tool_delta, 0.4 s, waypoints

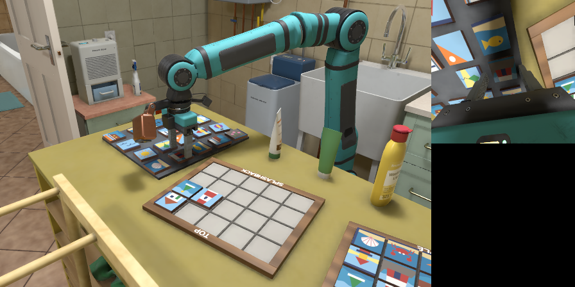R -98 469 847, 0 100 0, 64 0 -77, 66. Camera 507, 0 47 88, 100 -1 0

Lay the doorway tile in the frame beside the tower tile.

R501500513500500501500
